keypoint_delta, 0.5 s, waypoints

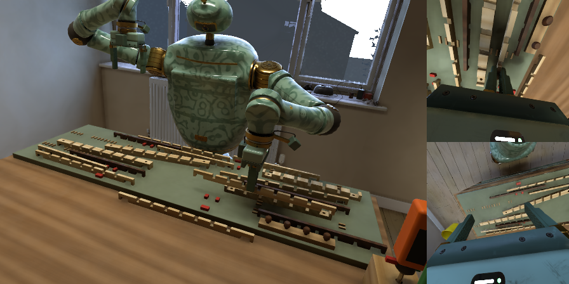R -293 168 1023, 0 100 0, 93 0 -36, 110. L 130 378 620, 0 100 0, -37 0 -93, 7. Base. Camera 1231, 3 39 92, 100 -8 0

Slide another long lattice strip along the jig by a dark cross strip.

R500500500500499500500499500 L593514463503501506498501494 B500500500
